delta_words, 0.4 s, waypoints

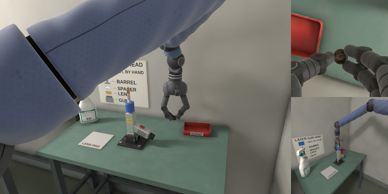R 111 446 887, -3 100 1, -100 -3 5, 13, tips 0 -20 176, 15 17 178, -15 16 178. Base. Camera 525, -2 36 93, 100 6 0

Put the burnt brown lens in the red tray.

R right 101 near 29 cw 3 close 13t500507498i500494498m500495498 B500500500
